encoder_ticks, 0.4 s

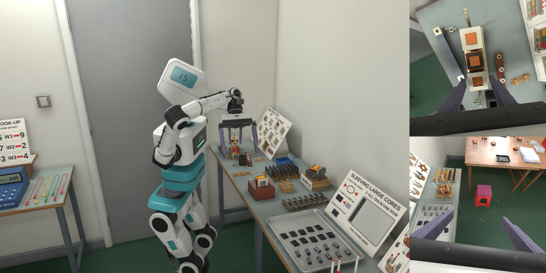R joints 153 24 -117 95 109 -113 114, 429 -257 466, 27 -58 -77, -91 -42 0, 128. L joints 73 125 -82 112 97 -80 96, 183 590 122, 0 0 -100, 95 32 0, 63. Torso joints 356. Base. Camera 728 -1478 1060, -33 86 -38, 94 33 -5
3788,2326,716,3130,3290,766,3350,128,2875,3467,1111,3324,3148,1137,3143,63,356,0,0,2048

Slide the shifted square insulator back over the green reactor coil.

3788,2326,716,3130,3290,766,3350,128,2874,3468,1111,3326,3148,1138,3143,23,356,0,0,2048
